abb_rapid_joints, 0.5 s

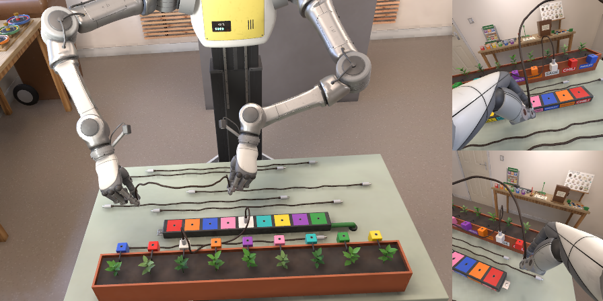R joints 73 67 -111 89 22 -4 113, 722 -312 177, 2 41 -91, 100 0 2, 0, tips 16 38 136, 17 60 137, 7 48 68, -11 46 60. L joints 59 32 -90 101 12 -61 125, 635 -39 114, 9 -40 -91, -99 -17 -3, 0, tips 16 -38 135, 17 -60 137, 7 -48 67, -11 -46 60. Torso joints 802. Base. Camera 1483 -14 995, -76 -3 -65, 1 100 -6
T_ROB_R: MoveAbsJ [73.2,67.5,-111.0,89.0,21.7,-3.8,113.1], vmax, fine, tool0;
T_ROB_R: g_MoveTo 0.0;
T_ROB_R: Set_thumb [16.3,37.9,135.5];
T_ROB_R: Set_index [17.2,60.0,136.7];
T_ROB_R: Set_middle [7.1,48.2,68.0];
T_ROB_R: Set_ring [-10.7,46.3,60.3];
T_ROB_L: MoveAbsJ [58.7,31.7,-90.1,100.5,11.6,-61.2,124.7], vmax, fine, tool0;
T_ROB_L: g_MoveTo 0.0;
T_ROB_L: Set_thumb [16.4,-38.3,135.4];
T_ROB_L: Set_index [17.3,-60.5,136.8];
T_ROB_L: Set_middle [7.2,-48.4,67.3];
T_ROB_L: Set_ring [-11.1,-46.3,60.2];
Set_torso [802.1];
Set_base [0.0,0.0,0.0];

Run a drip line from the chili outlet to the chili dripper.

T_ROB_R: MoveAbsJ [79.1,55.6,-120.4,69.6,30.3,8.9,116.1], vmax, fine, tool0;
T_ROB_R: Set_thumb [21.3,72.6,120.6];
T_ROB_R: Set_index [24.1,26.4,119.8];
T_ROB_R: Set_middle [7.1,48.0,67.9];
T_ROB_R: Set_ring [-10.7,45.9,60.4];
T_ROB_L: MoveAbsJ [63.6,14.8,-88.2,79.0,16.5,-55.8,123.7], vmax, fine, tool0;
T_ROB_L: Set_thumb [21.4,-72.2,120.4];
T_ROB_L: Set_index [24.7,-25.7,119.9];
T_ROB_L: Set_middle [7.1,-48.3,67.2];
T_ROB_L: Set_ring [-11.1,-46.3,60.1];
Set_torso [803.3];
Set_base [0.1,0.2,0.0];
